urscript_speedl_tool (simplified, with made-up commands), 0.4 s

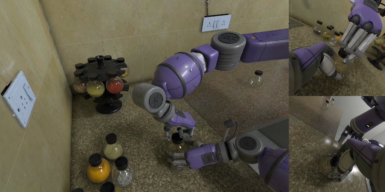R 101 433 380, 0 100 0, 98 0 21, 31, tips 15 15 124, 15 78 125, 6 44 74, -10 40 66. L 102 492 379, -53 50 68, 79 0 61, 63, tips 16 -9 124, 20 -86 125, 3 -87 125, -12 -81 122. Camera 534, -2 56 83, 100 4 0

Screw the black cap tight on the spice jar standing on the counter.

right: speedl(in_tool([-0.003, -0.004, 0.000, 0.00, 0.00, 0.00]), a=5)
right: rq_move(194)
right: set_thumb([0.000, 0.014, 0.000])
right: set_index([0.000, -0.012, 0.000])
right: set_middle([0.000, 0.000, 0.000])
right: set_ring([0.000, 0.000, 0.000])
left: speedl(in_tool([0.000, 0.000, 0.000, 0.00, 0.00, 0.00]), a=5)
left: rq_move(127)
left: set_thumb([0.000, 0.000, 0.000])
left: set_index([0.000, 0.000, 0.000])
left: set_middle([0.000, 0.000, 0.000])
left: set_ring([0.000, 0.000, 0.000])
